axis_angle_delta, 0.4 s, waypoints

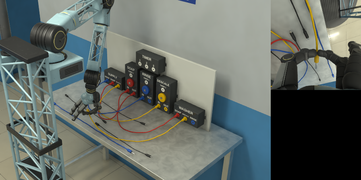R 355 108 72, -1 15 -99, -92 39 7, 0, tips 0 -9 158, 30 109 169, 0 14 160, -30 109 168. Camera -898 -1564 1382, 62 62 -48, 71 -71 0

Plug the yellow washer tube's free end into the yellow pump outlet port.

position: 9.3 -3.7 2.0; rotation: -0.05 -0.05 -1.00 13.0; thumb: 0.0 1.1 -0.7; index: 0.0 -0.1 0.1; middle: 0.0 -1.8 -1.1; ring: 0.0 -0.1 0.1
